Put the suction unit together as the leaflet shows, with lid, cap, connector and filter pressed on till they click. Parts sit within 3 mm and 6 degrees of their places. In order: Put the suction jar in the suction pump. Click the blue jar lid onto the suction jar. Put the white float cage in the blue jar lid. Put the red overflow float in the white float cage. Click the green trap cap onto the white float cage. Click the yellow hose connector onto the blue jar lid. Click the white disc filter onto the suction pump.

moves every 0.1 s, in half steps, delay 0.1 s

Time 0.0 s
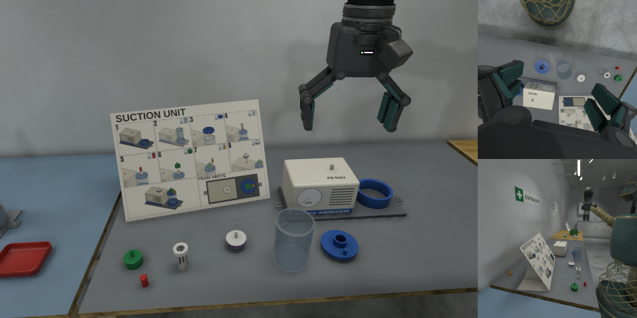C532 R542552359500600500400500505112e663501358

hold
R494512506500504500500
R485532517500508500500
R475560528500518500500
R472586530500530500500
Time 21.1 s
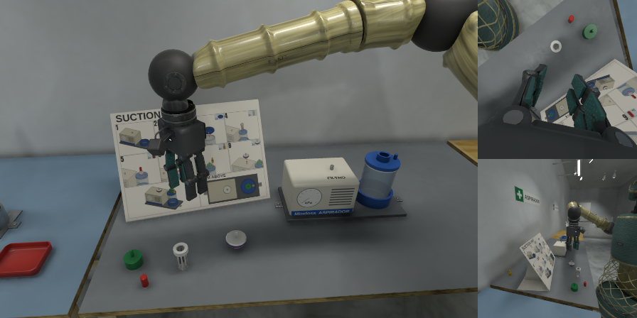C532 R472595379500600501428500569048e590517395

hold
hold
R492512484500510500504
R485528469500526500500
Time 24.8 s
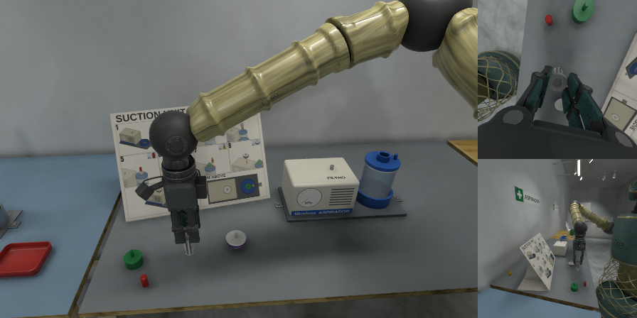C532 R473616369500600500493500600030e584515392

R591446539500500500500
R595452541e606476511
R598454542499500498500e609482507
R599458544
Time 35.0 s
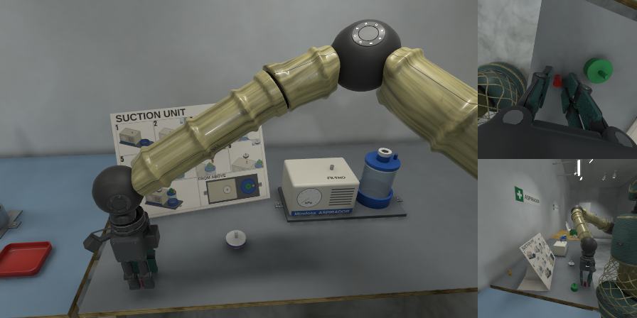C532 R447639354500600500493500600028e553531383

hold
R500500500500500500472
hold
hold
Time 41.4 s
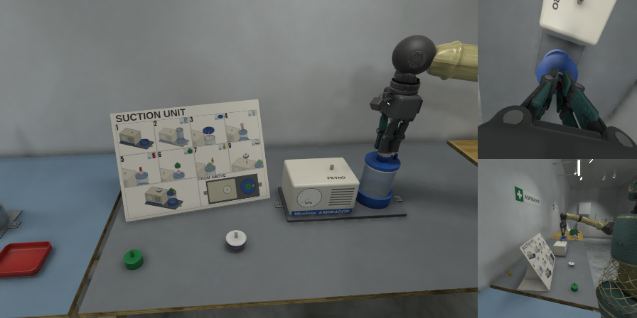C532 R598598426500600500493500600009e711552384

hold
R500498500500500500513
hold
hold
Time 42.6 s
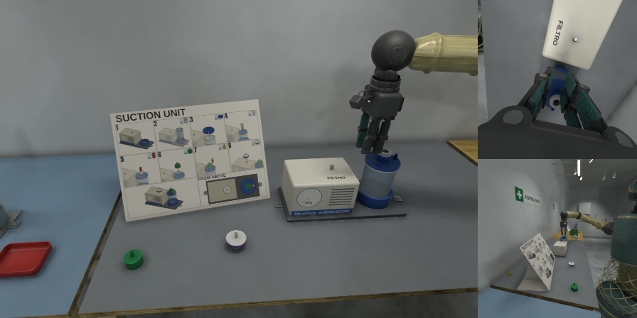C532 R581595420500600500493500600022e700541389

R398518463
R396518464
R399520464
R399520464e405468525
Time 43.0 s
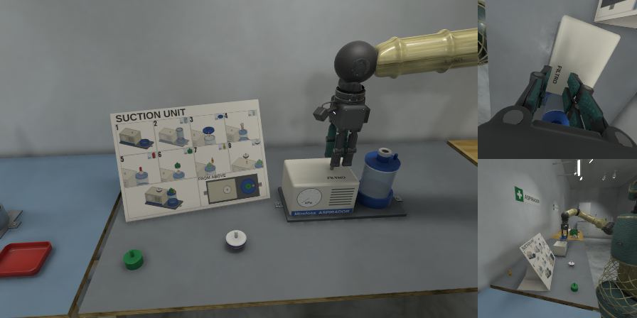C532 R559599412501600500493500600032e680527395

R399522464
R399524464
R399524464
R399522464501502502500
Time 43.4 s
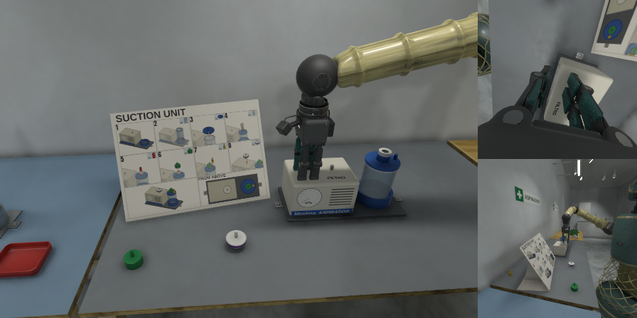C532 R538604405501600500493500600032e658520399

R400524466
R400524466
R399524464
R399524464
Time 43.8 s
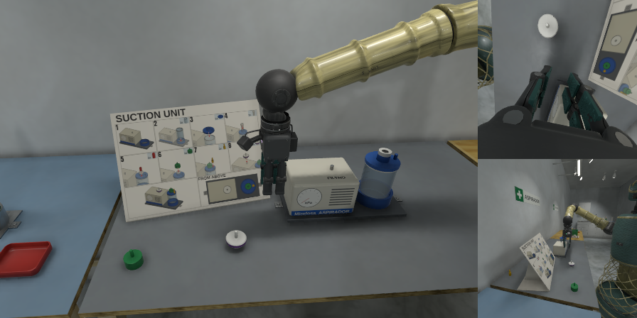C532 R516609397501600500494500600032e634516401

R400524466
R400524466
R400524466
R400524466
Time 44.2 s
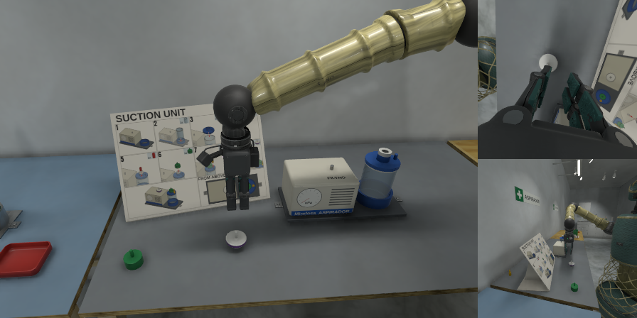C532 R495615389501600500494500600032e611516400

R400524466
R400522466501502502500
R400522466
R399522464
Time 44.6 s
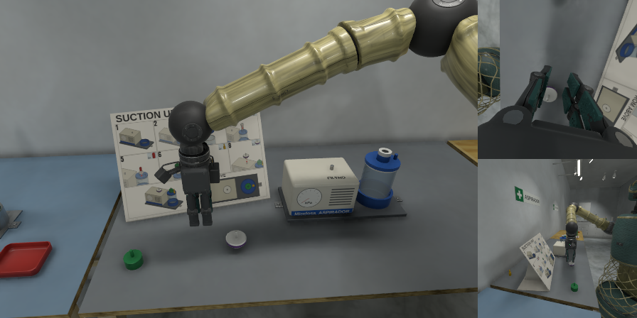C532 R477619382501600500494500600032e589520396

R398522466
R399520467
R401518468
R414514472
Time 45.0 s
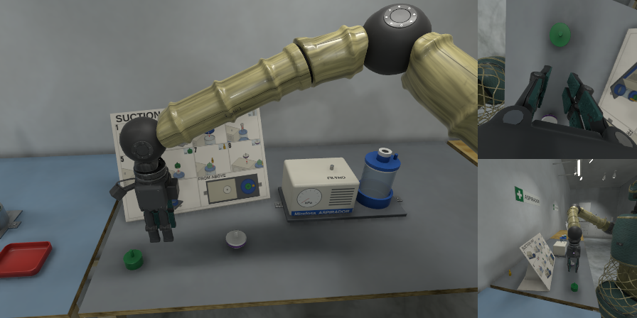C532 R452625373501600500495500600032e567526390

R434510478
R459506488
R483502496
hold
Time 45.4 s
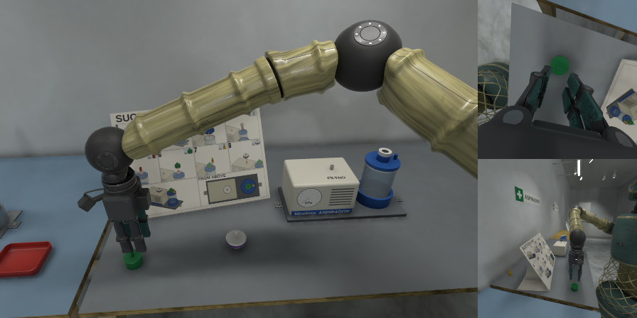C532 R441627369501600500495500600032e554531384

hold
R500498500
hold
R500502500500500500492
R500512500
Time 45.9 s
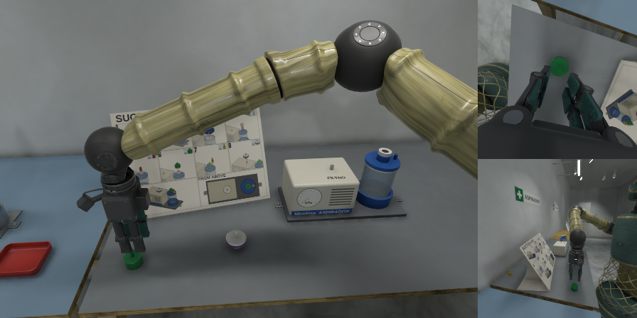C532 R440627369500600500494500600032e554531383

R500526500
R499534498
R499536498
R500534500
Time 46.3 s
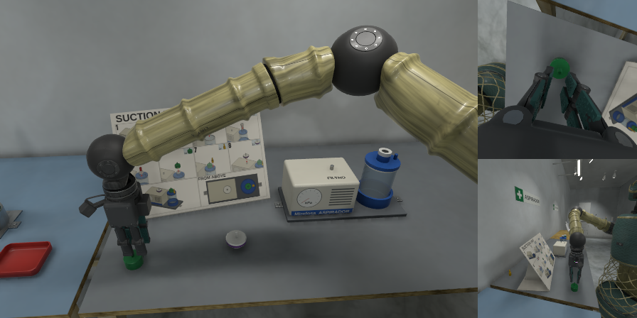C532 R440631369500600500494500600024e553534384

R500528500
R500516500
R499504498
hold
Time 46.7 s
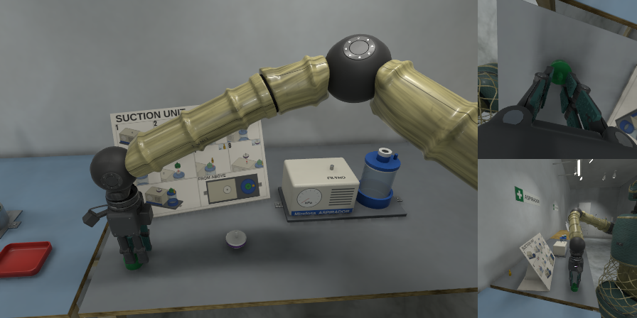C532 R440637369500600500494500600024e552537384

R499500498500500500490
R499500498500500500490
R500500500500500500490
R500500500500500500487
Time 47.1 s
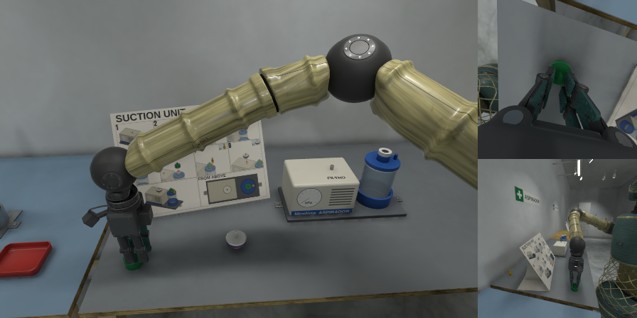C532 R440637369500600500494500600020e552537384

hold
hold
hold
hold
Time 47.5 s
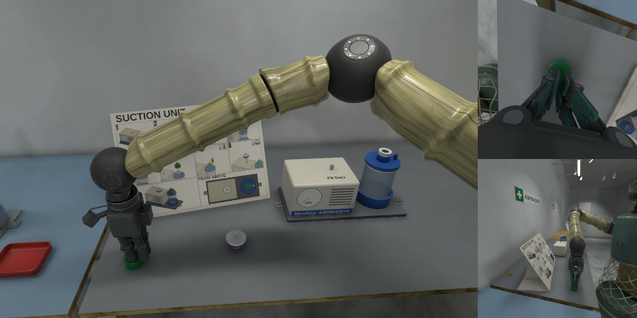C532 R440637369500600500494500600007e552537384

R503478501
R509456504
R533436510
R558434517
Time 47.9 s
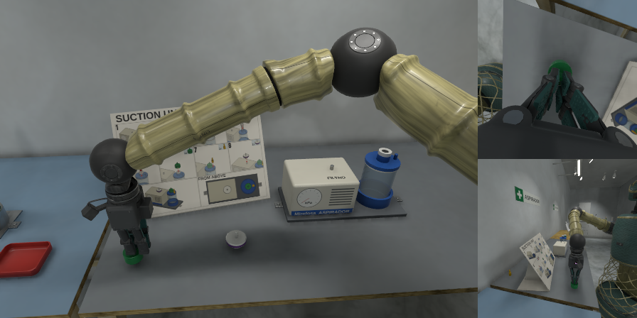C532 R441631369500600500494500600007e553534384

R578436526
R588442530
R593450531
R593454531e593460524
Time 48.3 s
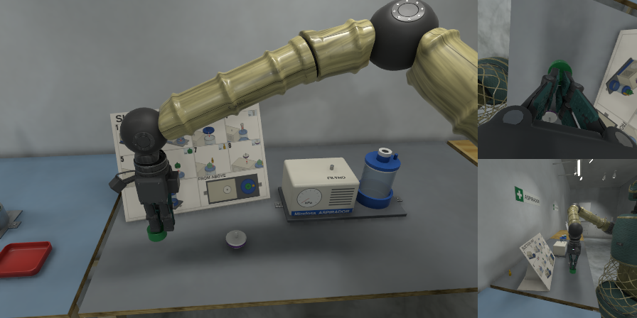C532 R458618375499600501494499600007e570524390

R596458532e595464523
R597460533e598470520
R600464534e603476520
R600466534e603482517
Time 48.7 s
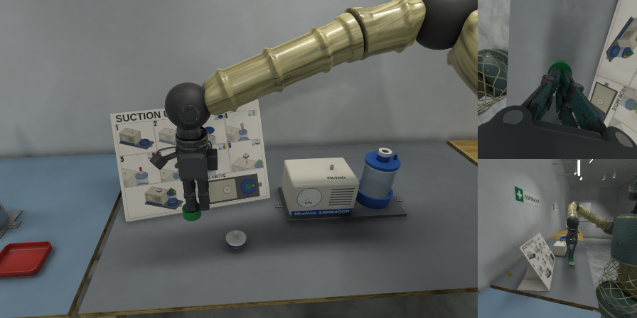C532 R478609382499600501495499600007e591516395

R600468534e604484514
R600468534
R600470534499500498500
R601472533
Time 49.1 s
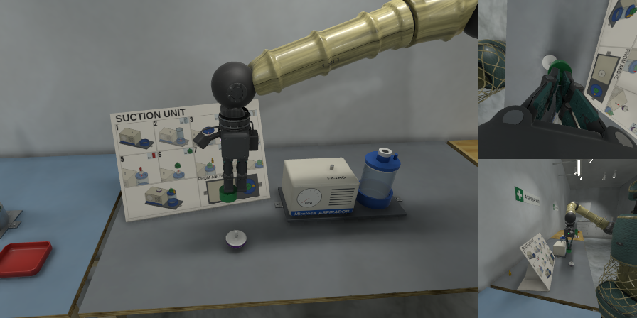C532 R497603389499600501495499600007e613513399

R601474533
R600474534
R600476534
R600476534
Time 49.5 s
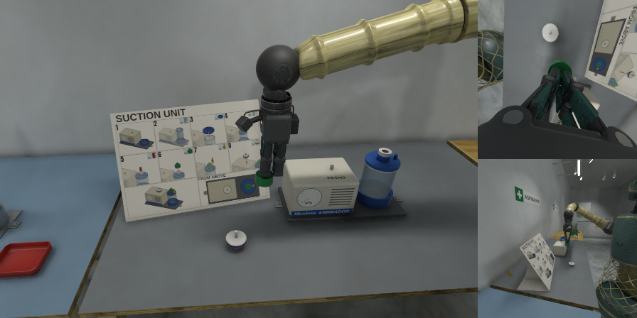C532 R521596397499600500495500600007e636513399

R602478534
R602480534
R602482534
R602484534
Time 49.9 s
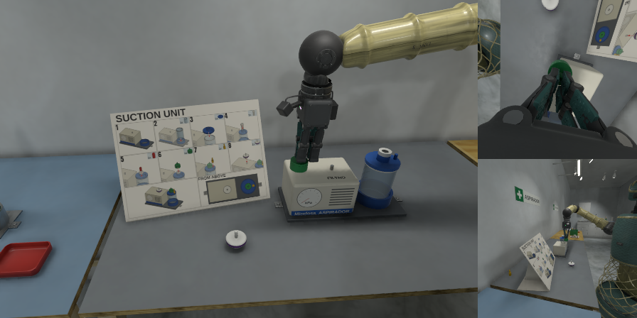C532 R542591405499600500495500600007e659517398

R602486534
R602486534
R602490534
R602492534
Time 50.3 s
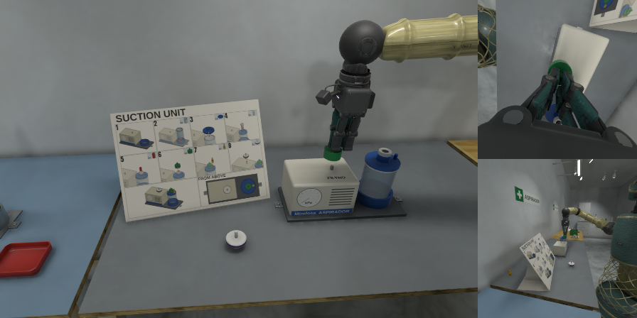C532 R564588413499600500495500600007e681526394

R602494534e585568477
R604496536
R602502534
R597506533
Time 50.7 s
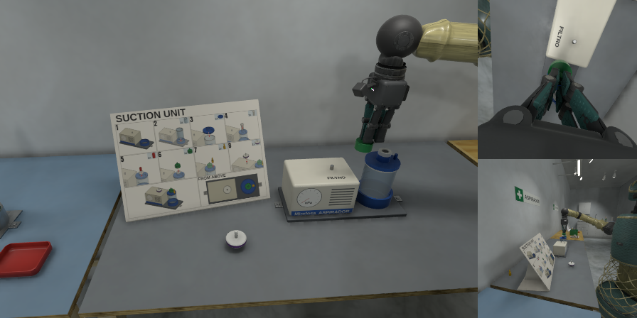C532 R583587420499600500495500600007e700540388

R578508526
R555510520
R527506509
R510502501
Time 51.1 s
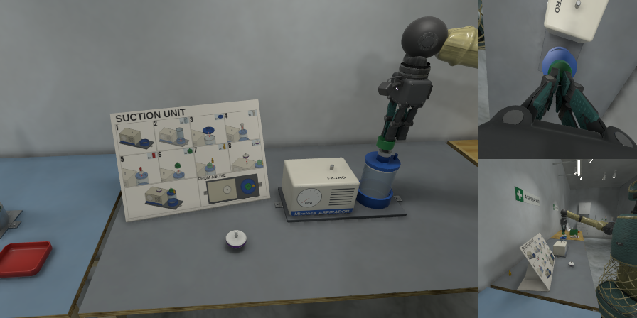C532 R601589426500600500495500600007e712553383

R502500499
hold
hold
hold
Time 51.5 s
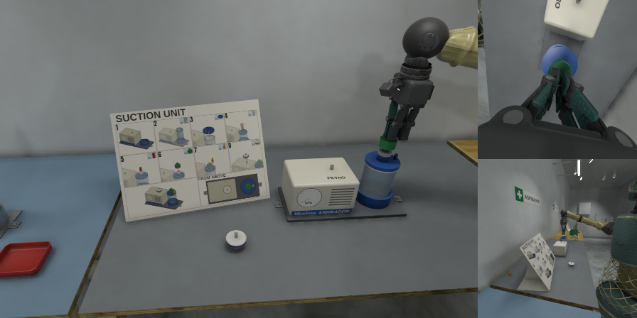C532 R602589426500600500495500600007e712554383

R496498498
R494498499
hold
hold
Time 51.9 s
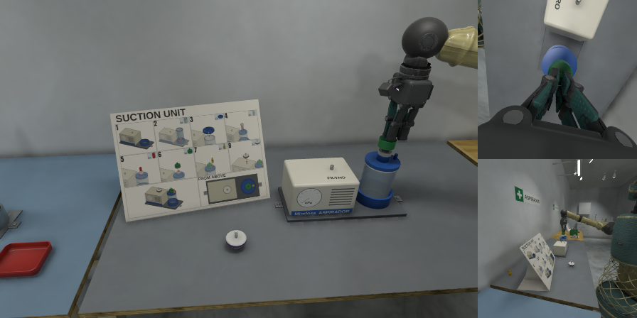C532 R601589426500600500495500600007e712553383

hold
R500508500
R500518500
R502522499
R500520500
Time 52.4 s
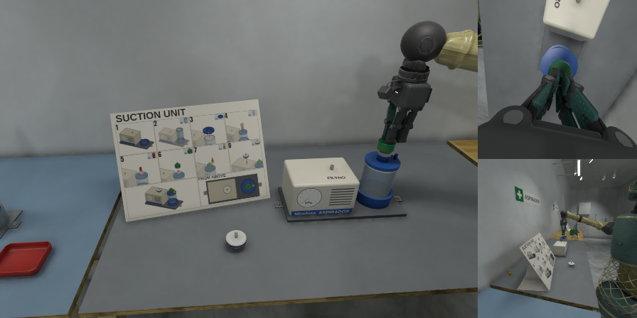C532 R601592426500600500495500600007e712554383

R500522500
R499528498
R500540500
R501552502
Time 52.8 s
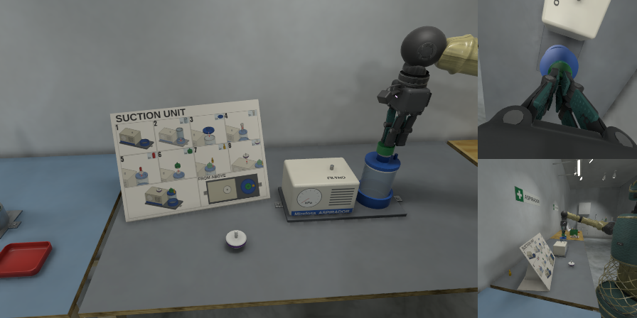C532 R601593426500600503495497600007e713555383

R501564502
R502572503
R502574503
R500506507498500501500
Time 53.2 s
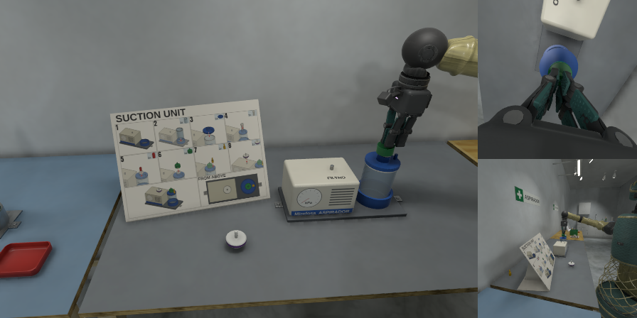C532 R601594426500600505495495600007e713556383

hold
hold
hold
R497508499501500497500
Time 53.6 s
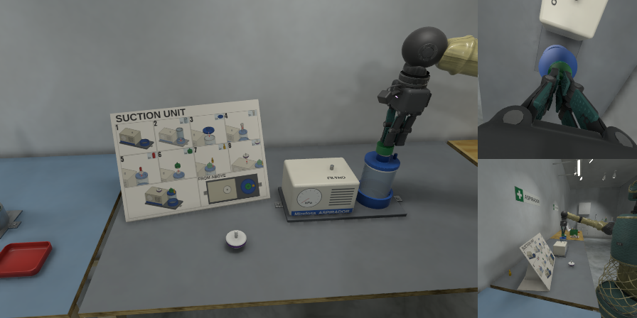C532 R601594427499600504495496600007e713556383

R498506501
R500504500
R500502500
R500500500
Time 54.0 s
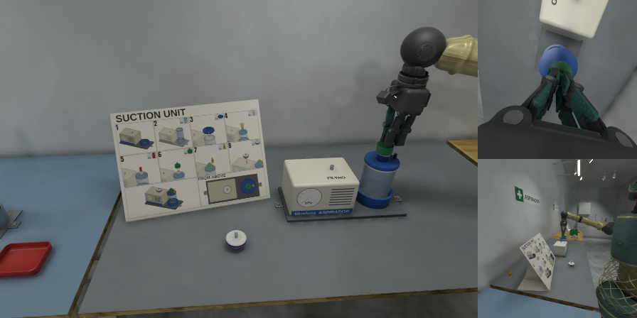C532 R601594427500600504495496600007e713555383

R500498500
R500488500497500499500
R503476498493500500500
R515474498
R527480497
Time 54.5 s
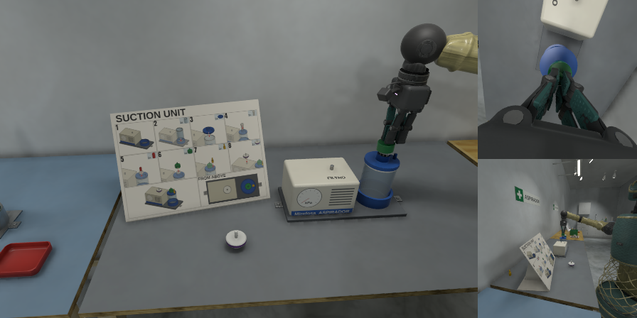C532 R601591427500600501495499600007e712554383

R531488500
R528494499
R515498498
hold
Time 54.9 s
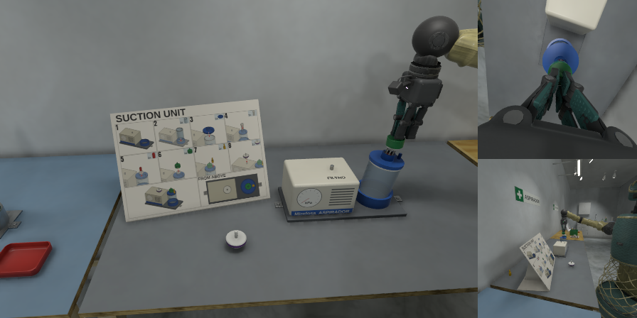C532 R607588427499600500495500600007e716559381

hold
R496500498
R490502499
R485504498
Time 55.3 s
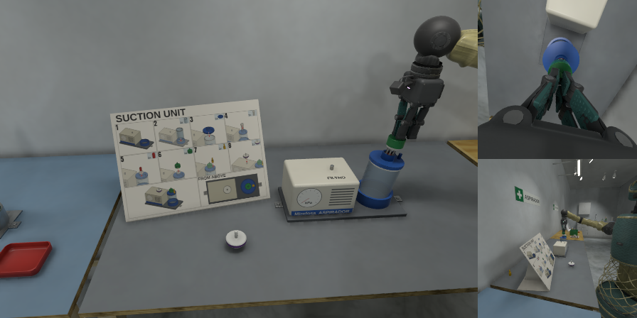C532 R607588427500600500495500600007e716559381

R482504497
R483506496
R485506498
R487508499
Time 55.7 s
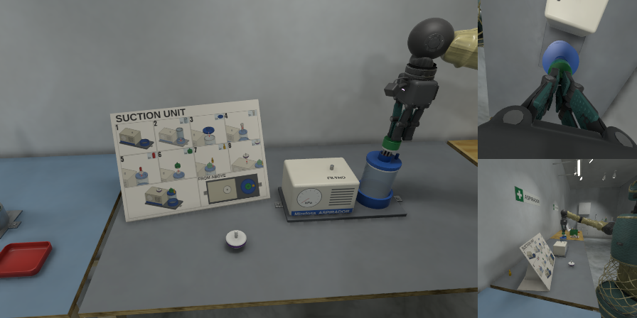C532 R604590426500600500495500600007e714556382

R490506499
R494504499
R496502498
hold
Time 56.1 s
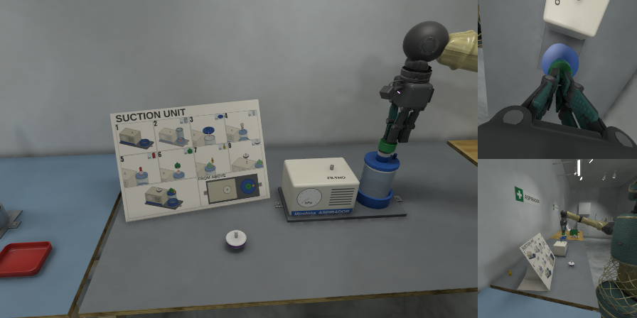C532 R602591426500600500495500600007e713555383

hold
R500500500
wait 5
R501500497
hold
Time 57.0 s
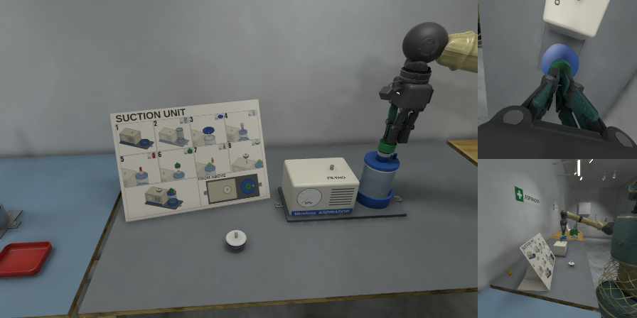C532 R602591426500600500495500600007e713555383

hold
hold
R496498500501500497500
R494496502500500496500
R494498502500500493500
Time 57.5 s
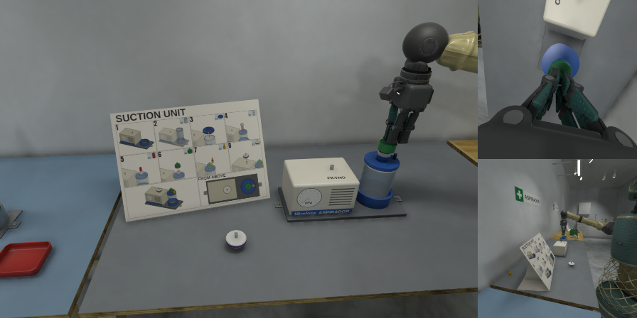C532 R602592426500600500495500600007e713555383

hold
R497502499
hold
hold
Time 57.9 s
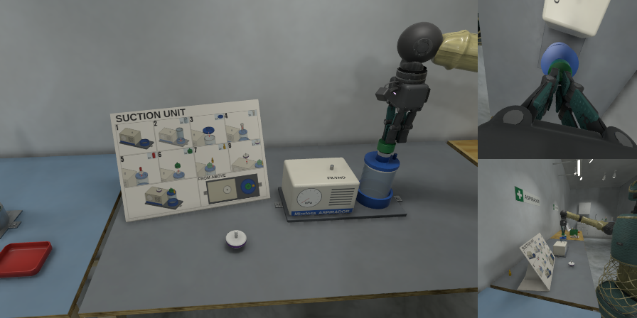C532 R601592427504600500495500600007e711552384

R499498498
hold
R501500497
R501504497
R499506498
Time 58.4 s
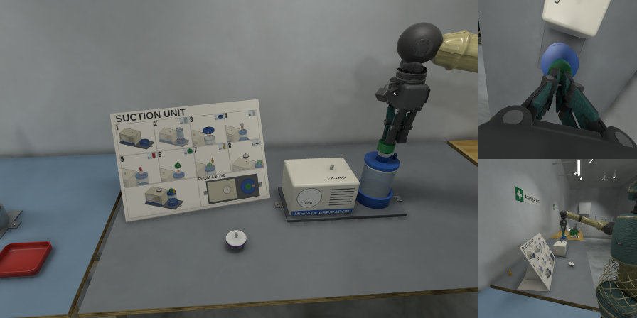C532 R601592427504600501495500600007e711552384

R499508498
R499508498
R499506498
R499504498
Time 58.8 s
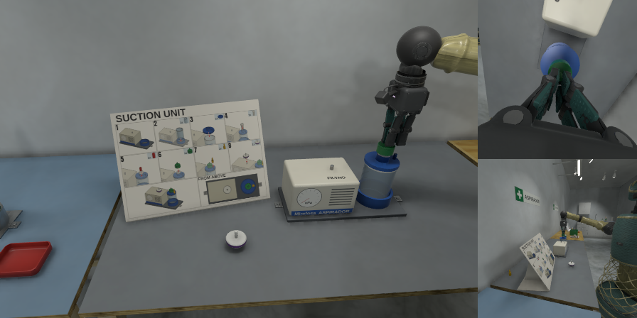C532 R601594427504600501495500600007e711553384

hold
hold
hold
R500504500
R502512499499500503500
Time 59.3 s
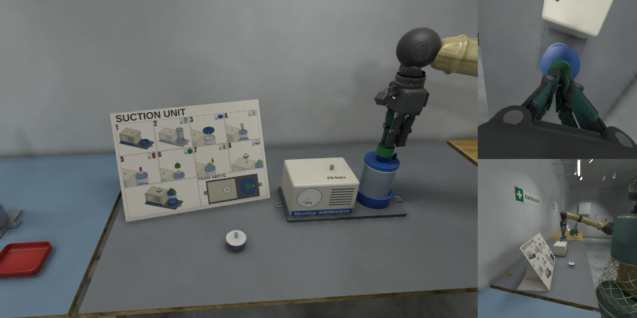C532 R601594426504600500495500600007e711553384

R502518499499500506500
R503518501500500507500
R500524500
R500524500
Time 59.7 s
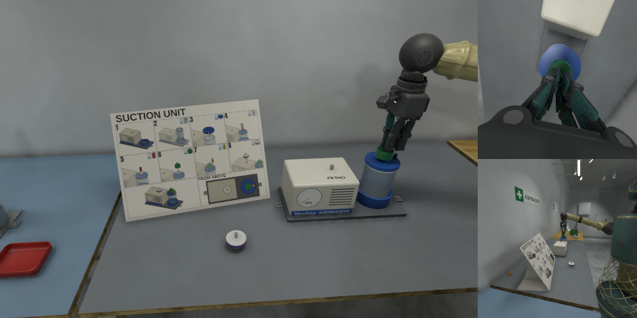C532 R602597427500600500495500600007e713557383

R500534500
R500542500
hold
hold
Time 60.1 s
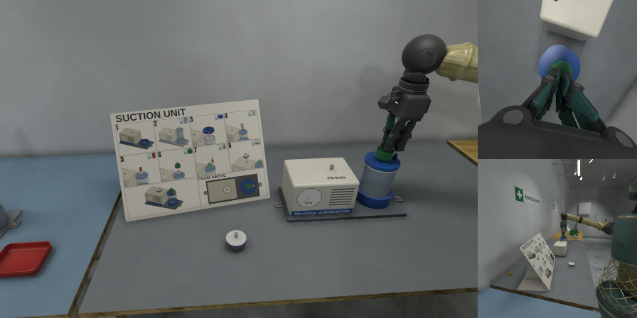C532 R602598427498600501495499600007e714558382

R500528500
R500514500
R500500500
R500488500
